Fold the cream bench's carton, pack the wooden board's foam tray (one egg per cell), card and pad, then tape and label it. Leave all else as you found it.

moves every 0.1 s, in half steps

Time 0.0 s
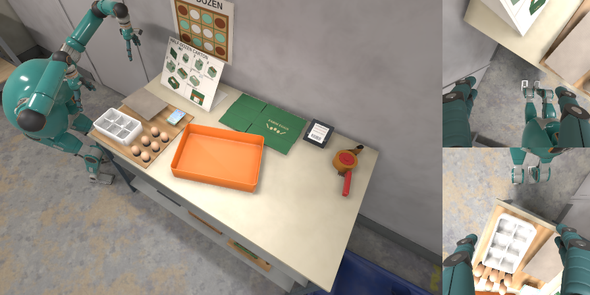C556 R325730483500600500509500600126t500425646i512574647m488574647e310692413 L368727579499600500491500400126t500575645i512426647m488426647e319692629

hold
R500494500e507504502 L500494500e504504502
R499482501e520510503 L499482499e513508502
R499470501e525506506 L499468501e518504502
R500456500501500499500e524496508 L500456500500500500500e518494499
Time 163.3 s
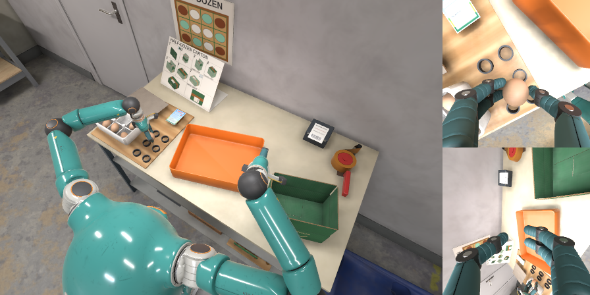C556 R532681355526569567476572435026t500478646i512521647m488521647e547674256 L406753440509599504541500409036t500527645i512475647m488473647e333699407

L423494567497472506500t500490497m500509498
L418500573496470504500
L419502574496470504500
L416500574497470506500
L418500573497470506500
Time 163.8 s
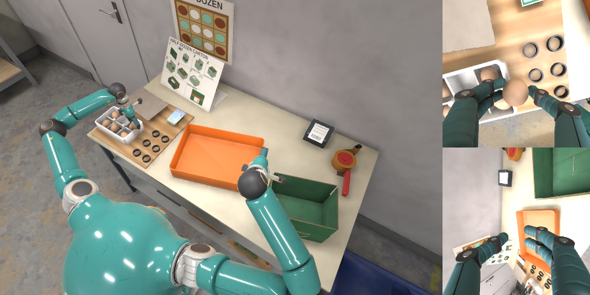C556 R532681355526569567476572435026t500478646i512521647m488521647e547674256 L384753460505600502564498423035t500527645i512476646m488473647e330699405

L418502573498470504500
L420504573500470506500
L423508570498472507500
L442532552498480504500
L464560532500488503500
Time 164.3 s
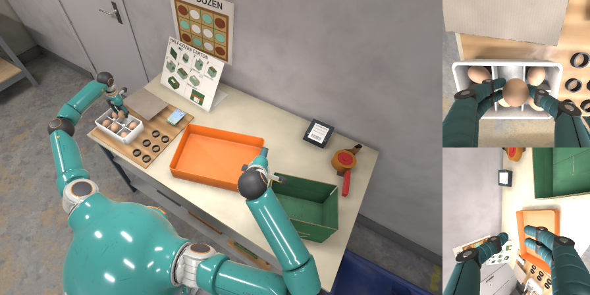C556 R532681355526569567476572435026t500478646i512521647m488521647e547674256 L364754477501600500581499441035t500527645i512476646m488473647e336702409

L483568517500494503500
L494558506t500493499i500505499m500507499
L500536500t500497500i500502500m500503500
L501514499t500501500i500499500m500499500
Lt500502500i500498500m500498500
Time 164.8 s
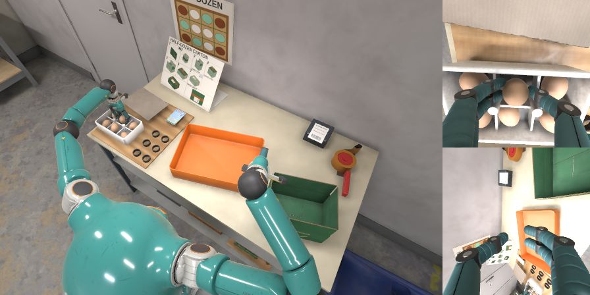C556 R532681355526569567476572435026t500478646i512521647m488521647e547674256 L361768480500600500583500445036t500527645i512475647m488473647e337707410

Lt500504500i500497500m500496500
Lt500505500i500496500m500495500
Lt500506500m500494500
Lt500507501m500493501
Lt500507501i500497500m500493501
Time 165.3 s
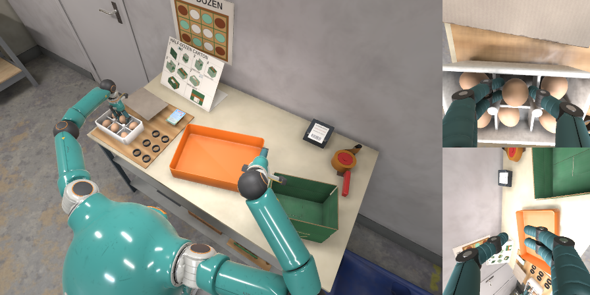C556 R532681355526569567476572435026t500478646i512521647m488521647e547674256 L361768480500600500583500445039t500528644i512472646m488472646e337707410

L500484500t500508501i500496500m500492501
L500458500t500509501
L501452499501500499500t500514501i500489500m500488500
L499468496t500517500i500482500m500485499
L496482493503500497500t500518500i500478500m500482499
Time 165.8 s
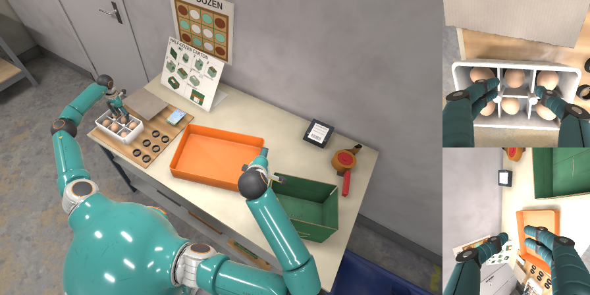C556 R532681355526569567476572435026t500478646i512521647m488521647e547674256 L361760480500600500583500445067t500544646i512461647m488458647e336704409

L496488493m500487500
L492490488503500497500m500493500
L492492483503500497500e474484484
L490494484503500497500i500499500e475480482
L492496486503500497500e478490485
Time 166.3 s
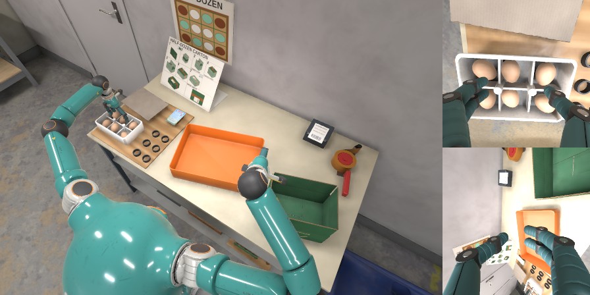C556 R532681355526569567476572435026t500478646i512521647m488521647e547674256 L359757477503600503583500445092t500555645i512446647m488446647e330700405

L493498487503500497500e478494482
L493500487503500497500
L492496488503500497500
L493502487503500497500
L496498493
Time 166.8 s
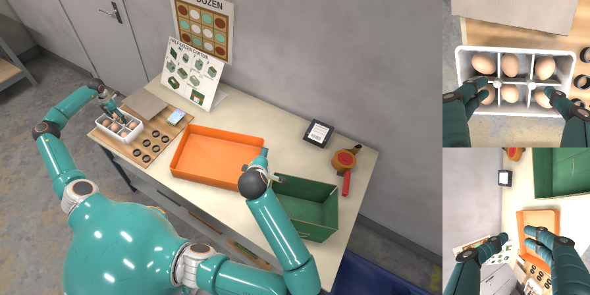C556 R532681355526569567476572435026t500478646i512521647m488521647e547674256 L357757473505600506583499445093t500556645i512445647m488446647e324698401

hold
hold
L499516499
L499532496
L500536497
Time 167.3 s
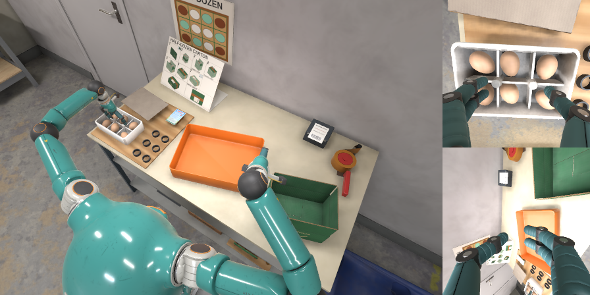C556 R532681355526569567476572435026t500478646i512521647m488521647e547674256 L357760472505600507583500445093t500556645i512445647m488446647e323699400

L500532500
L500528500
L500522500
L500514500
Lt500495500i500504500m500504500
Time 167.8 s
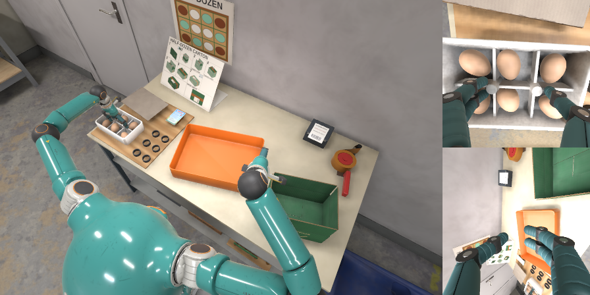C556 R532681355526569567476572435026t500478646i512521647m488521647e547674256 L357766472506600507583499445093t500556645i512445647m488446647e323701401

Lt500494500i500505500m500505500
Li500505500m500505500
Li500501500m500500501
Lm500499500
Lt500495501
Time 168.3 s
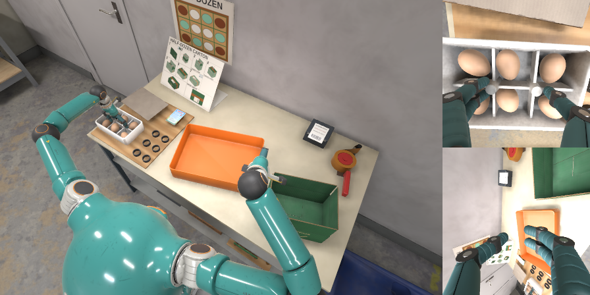C556 R532681355526569567476572435026t500478646i512521647m488521647e547674256 L357766472506600506583498445090t500554645i512448646m488447647e323701401

Lt500496501i500503500m500502500
Lt500489501i500509500m500508500
Lt500483500i500514500m500513500
Lt500481500i500514500m500513500
L500504500t500482499i500515500m500514500
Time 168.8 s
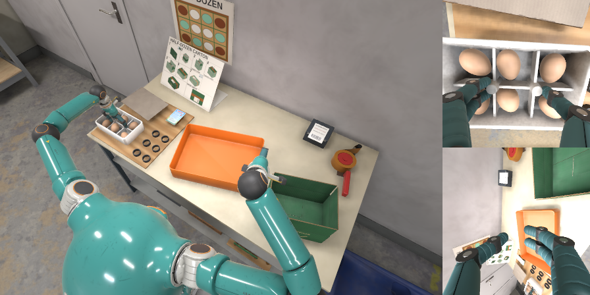C556 R532681355526569567476572435026t500478646i512521647m488521647e547674256 L357766472506600506583498445082t500550645i512451647m488450647e323701401

L500492500t500482499
L500476500
L500450500
L501436499
L501454499
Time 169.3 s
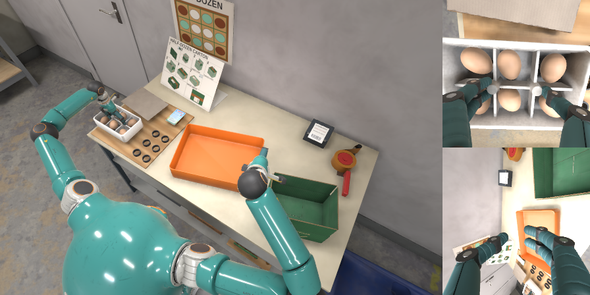C556 R532681355526569567476572435026t500478646i512521647m488521647e547674256 L357757472505600507583499445081t500550645i512452647m488451647e323698400

L500482500
L499496501
hold
R503500497500502500500 L503496497
R522500488500508500500 L517488481499498499500
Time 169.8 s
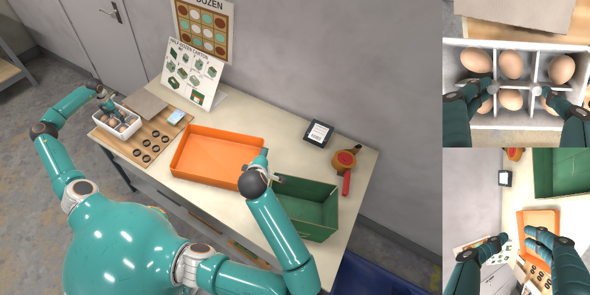C556 R532681355526569567476572435026t500478646i512521647m488521647e547674256 L357756472505600507583499445081t500550645i512452647m488451647e323698400

R542498480500516500500 L536478463497494497500
R560498473503522506500e551588562 L554468446497488497500
R563500470504520510500e541588555 L564462434496486496500
R519504493504504507500 L565460429494484494500
R463500519501486499500 L567456431493484493500
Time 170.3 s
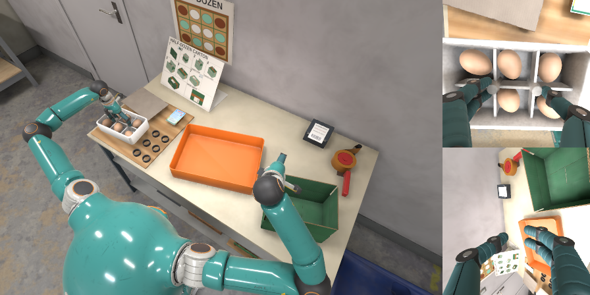C556 R543681350530569565465572440026t500478646i512521647m488521647e557692268 L371747457508600505589495454081t500549645i512452647m488451647e320693396

R441500528499480493500 L563462432492484494500
R451502524496482493500e442402431 L560464438494484494500
R468504516496488496500e442414439 L561464436494486494500
R486500505499496499500e472462477 L564460431494486494500
L568460430494484494500e514488509
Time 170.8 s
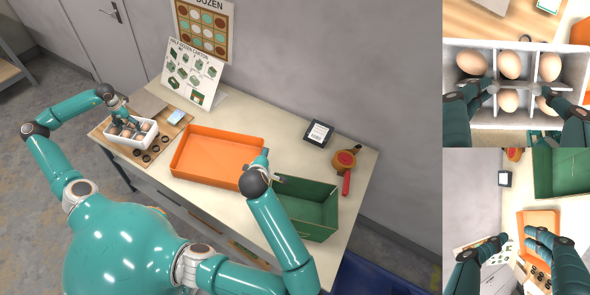C556 R532681355526570567475572435026t500478646i512521647m488521647e546673256 L388737439512599501594489468081t500549645i512452647m488451647e321691397

L571460430493484496500e519490515
L568460430494486497500e529494522
L568458430496488498500e533496526
L568458430494488500500
L568460430496488501500
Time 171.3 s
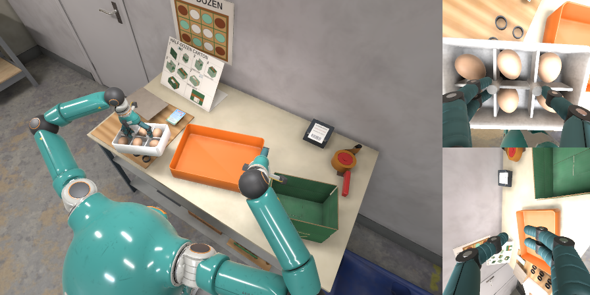C556 R532681356525569567475572435026t500478646i512521647m488521647e546674256 L407726419514599499597486481081t500549645i512452647m488451647e330689403

L568462430497488503500
L570458428500488506500
L570458428501488507500
L568460427503486509500e598464525
L568460427505484509500e600448512
